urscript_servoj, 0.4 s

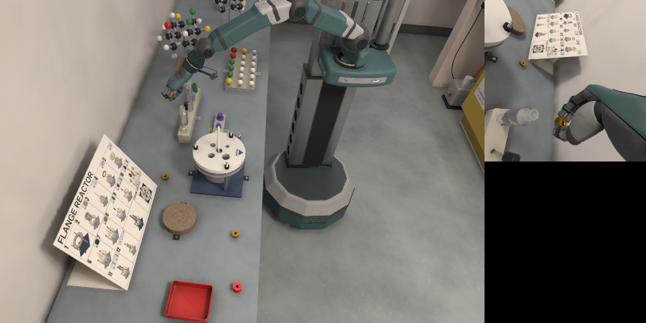R joints 76 55 61 21 -34, 240 -744 223, -28 -25 -93, 65 -76 0, 19, tips 15 30 124, 21 63 126, 4 64 126. Torso joints 700. Base. Camera 1437 -605 1173, -66 8 -74, 7 100 5
servoj([1.3254, 0.9652, 1.0679, 0.3678, -0.5923])
rq_move(205)
set_thumb([0.015, 0.030, 0.124])
set_index([0.021, 0.063, 0.126])
set_middle([0.004, 0.064, 0.126])
set_torso([0.700])
set_base([0.000, 0.000, 0.0000])

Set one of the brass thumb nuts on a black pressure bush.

servoj([1.1880, 0.9702, 1.0743, 0.3569, -0.5914])
rq_move(246)
set_thumb([0.015, 0.040, 0.122])
set_index([0.021, 0.058, 0.124])
set_middle([0.004, 0.059, 0.124])
